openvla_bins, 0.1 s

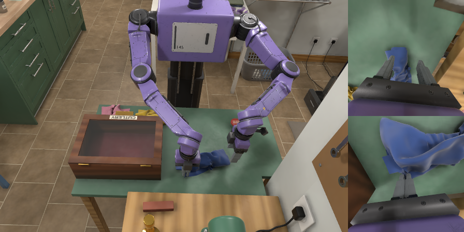R 49 234 1022, -4 72 69, 100 3 3, 5. L 242 152 1008, -12 68 73, 0 73 -68, 60. Base. Camera 931, 4 -68 -73

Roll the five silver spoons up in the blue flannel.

128 126 127 128 128 128 10 128 128 128 128 128 128 163 128 128 128
